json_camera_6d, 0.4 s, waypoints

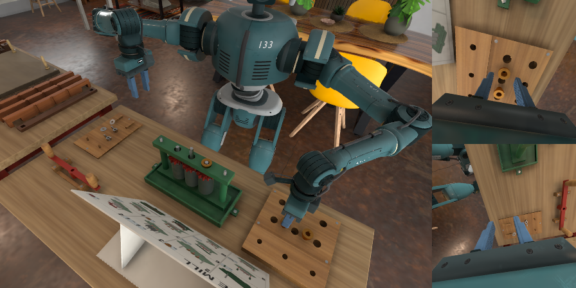R -248 -177 769, -4 71 71, -52 59 -62, 41. L 203 199 651, -5 70 71, 53 -59 61, 44. Base. Camera 1475, 5 -70 -72
{"right": {"position": [-0.248, -0.177, 0.769], "rotation": [0.853, 0.396, -0.341, -0.520, 0.588, -0.620], "gripper": 0.041}, "left": {"position": [0.203, 0.199, 0.651], "rotation": [-0.848, -0.405, 0.341, 0.527, -0.587, 0.614], "gripper": 0.044}, "base": [0.000, 0.000, 0.000]}

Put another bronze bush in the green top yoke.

{"right": {"position": [-0.266, -0.185, 0.787], "rotation": [0.853, 0.402, -0.334, -0.520, 0.593, -0.615], "gripper": 0.041}, "left": {"position": [0.204, 0.198, 0.650], "rotation": [-0.848, -0.404, 0.342, 0.527, -0.587, 0.614], "gripper": 0.044}, "base": [0.000, 0.000, 0.000]}
